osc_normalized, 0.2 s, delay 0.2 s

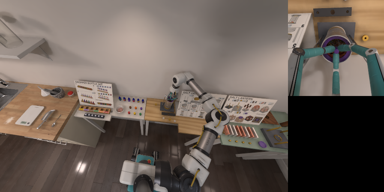R 647 -176 1046, 1 0 -100, 50 87 0, 7, tips 0 -9 199, 10 5 199, -8 5 199. Base. Camera 76 4 1878, 56 9 -82, 16 -99 0

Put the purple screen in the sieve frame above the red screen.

[0.000, 0.000, 0.000, 0.000, 0.000, 0.000, 0.82, 0.000, -0.023, 0.001, 0.025, 0.017, 0.002, -0.030, 0.011, 0.002, 0.000, 0.000, 0.000]
